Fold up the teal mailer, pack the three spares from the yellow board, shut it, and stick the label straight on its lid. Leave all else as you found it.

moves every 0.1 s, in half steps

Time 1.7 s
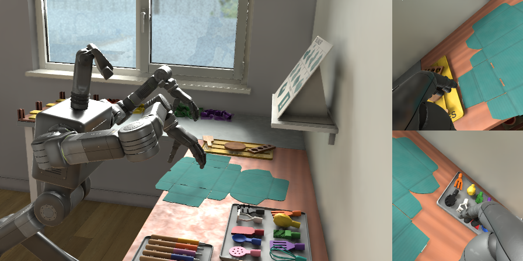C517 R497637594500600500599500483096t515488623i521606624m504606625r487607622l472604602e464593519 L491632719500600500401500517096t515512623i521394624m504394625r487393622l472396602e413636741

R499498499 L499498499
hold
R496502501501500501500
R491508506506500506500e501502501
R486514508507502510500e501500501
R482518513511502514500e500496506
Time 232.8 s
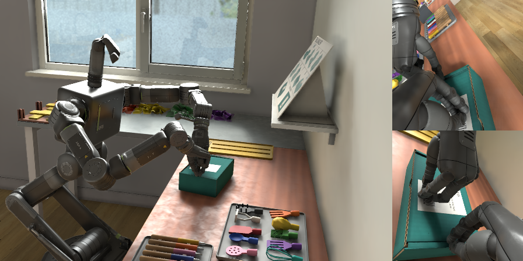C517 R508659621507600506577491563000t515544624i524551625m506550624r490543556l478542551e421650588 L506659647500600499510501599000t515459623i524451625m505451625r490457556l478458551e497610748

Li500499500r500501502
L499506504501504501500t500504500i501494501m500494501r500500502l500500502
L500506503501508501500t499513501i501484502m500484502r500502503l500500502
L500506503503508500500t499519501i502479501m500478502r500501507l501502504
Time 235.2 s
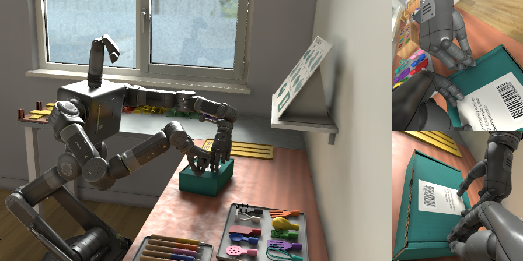C517 R508659621507600506577491563000t515544624i524550625m506550624r490543556l478542551e421650588 L527659639500600500523500597038t516479625i524425626m507428625r490460566l478461560e493614725

Li499502499
Lt498497500i499503499
R499494499t501509496i499496498m500498498l500500501 L504494510t497505500i500496500m499491501
R496474493t500493500i501509501m500510501r500500503l500500503 L506466520500498500500t497512499i500489499m499484500
R487452484500502500500t500476501i502523501m501524501r501496506l501498506 L504444541497490500500t498514499i500487499m499482500
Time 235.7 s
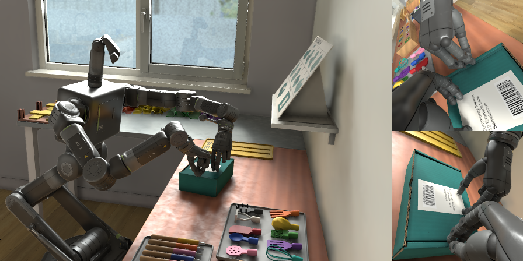C517 R508659620507600506577491563000t515544623i524551625m506551624r490543556l478542551e421649588 L528658640500600501523499597041t515480625i523424625m506424626r490460566l478461560e493613726

R475440474499504499500t500472502i501523501m501527501r500497509l501498507 L491436568493478499500t500509500i500493500m500492500e522464605
R459444464500508497500t500476501i499518500m500520501 L481444595493468499500t501503500i500499500m501501500e518466643
R449450452500512497500i498511499m499509500r500500504l501499503 L474454607490462501500e506470654
R442458442503514497500i499506499 L473462609489460500500t501499500i500502500e492476651
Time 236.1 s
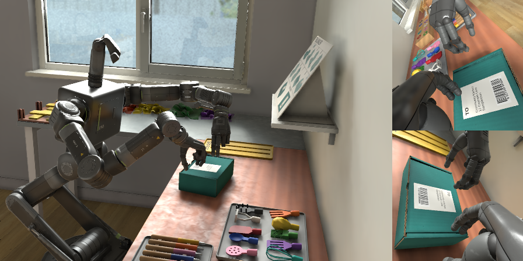C517 R502647613509599505580490559046t515516625i524576626m507579626r490540565l478539559e417645583 L526646656501600496504504600062t514492624i524415625m506414626r490460566l478461560e496606752

R440460436503514497500 L471466607489460500500e479476641
R438460435503514497500 L471464607489458500500
R438458437503514497500 L470462609490458501500
R448466450501512499500 L474468590493466501500
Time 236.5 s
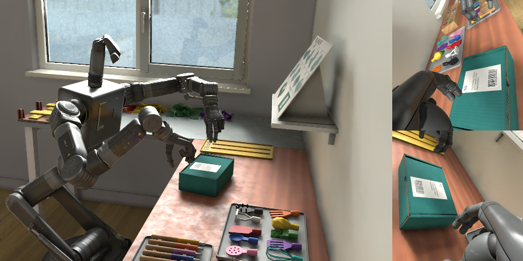C517 R492641602511599506585487552049t515515625i524579625m506579625r490540566l479539559e406643576 L522640674504599489479511597060t515491624i523416625m507415625r490460566l478461560e490602779

R472480472 L484482552496482501500
R492494491500502500500
hold
L500500497501500501500
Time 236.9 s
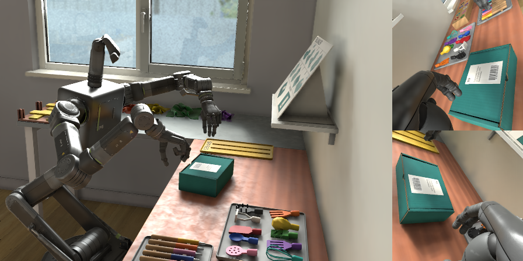C517 R487637597512599507587486548050t515515625i524579625m506579625r490540566l479539559e403642574 L519637683505599487468514594060t515491624i523416625m507415625r490460566l478461560e487602786

L497498500
hold
hold
hold
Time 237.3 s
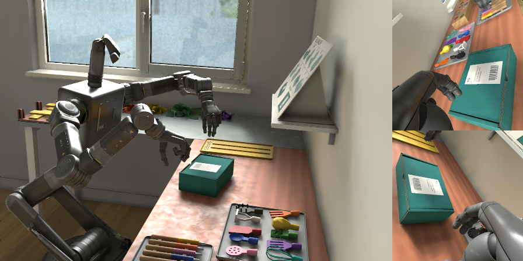C517 R487637597512599506587486548050t515515625i524579625m506579625r490540566l479539559e402642574 L519637683505599487468514594060t515491624i523416625m507415625r490460566l478461560e487601786

hold
L500500503
hold
hold
hold
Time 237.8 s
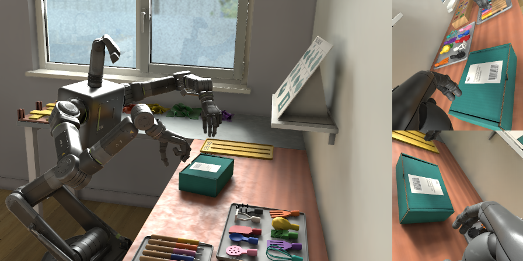C517 R487637597512599507587486548050t515515625i524579625m506579625r490540566l479539559e403642574 L520637683505599487468514594060t515491624i523416625m507415625r490460566l478461560e487602786

hold
hold
hold
hold
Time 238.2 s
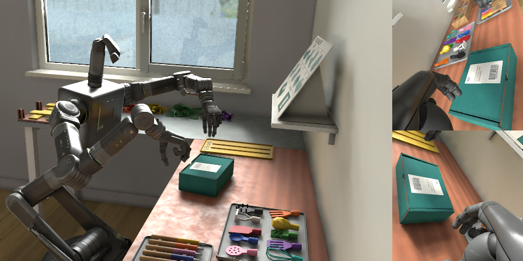C517 R487637597512599507587486548050t515515625i524579625m506579625r490540566l479539559e403642574 L520637683505599487468514594060t515491624i523416625m507415625r490460566l478461560e487602786

hold
hold
hold
hold
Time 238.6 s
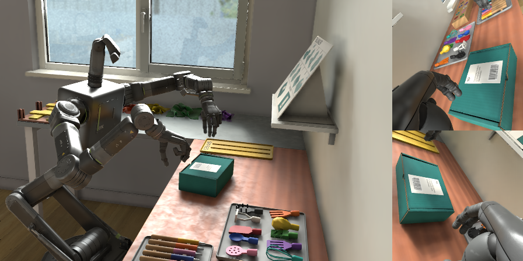C517 R487637597512599507587486548050t515515625i524579625m506579625r490540566l479539559e403642574 L520637683505599487468514594060t515491624i523416625m507415625r490460566l478461560e487602786

done
